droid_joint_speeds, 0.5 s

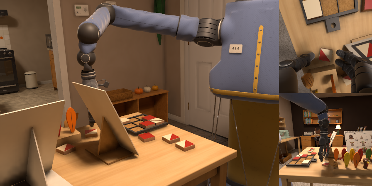R joints 116 57 -124 102 -75 12 75, 730 -467 73, -1 2 -100, 54 84 1, 63, tips 0 -44 176, 15 42 178, -15 42 178. Torso joints 564. Camera 1443 356 435, -76 -60 -23, -61 79 -4

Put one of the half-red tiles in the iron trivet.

[-0.09, -0.03, 0.02, -0.08, 0.04, -0.03, 0.19, 0.58, 0.000, 0.000, 0.000, 0.000, 0.000, 0.000, 0.000, 0.000, 0.000, 0.000]
